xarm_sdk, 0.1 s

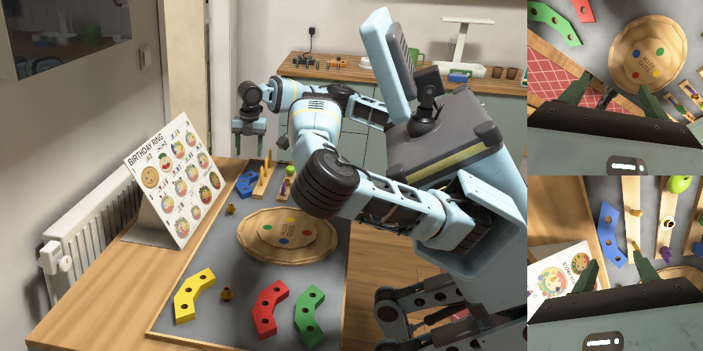R 665 -285 146, 0 1 -100, -100 -8 0, 62. L 417 95 243, 1 0 -100, 46 -89 0, 86. Base. Camera 331 1111 781, 18 -88 -45, -98 -21 3
right.set_servo_cartesian([664.7, -285.2, 145.7, 179.8, 0.5, -85.4])
right.set_gripper_position(480)
left.set_servo_cartesian([416.9, 94.7, 243.3, 179.9, -0.4, 27.4])
left.set_gripper_position(665)
base.move(0.0, 0.0, 0.0)

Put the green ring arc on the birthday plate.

right.set_servo_cartesian([682.9, -285.9, 90.7, 180.5, 0.6, -85.4])
left.set_servo_cartesian([408.1, 148.1, 197.3, 179.9, -0.4, 46.4])
left.set_gripper_position(519)
base.move(-0.1, 0.1, 0.0)
